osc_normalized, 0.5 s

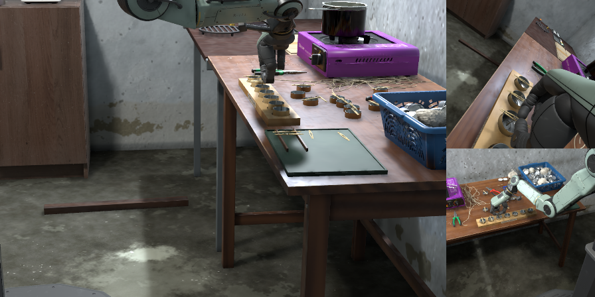R 622 235 38, 1 4 -100, 14 99 4, 0, tips 22 46 129, 25 64 130, 8 53 85, -13 49 76. Camera 128 -1586 480, 19 93 -31, 98 -20 1

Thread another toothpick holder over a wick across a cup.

[0.004, -0.005, -0.047, 0.000, 0.000, 0.000, 1.00, 0.000, 0.000, 0.000, 0.000, 0.000, 0.000, 0.000, 0.000, 0.000, 0.000, 0.000, 0.000]
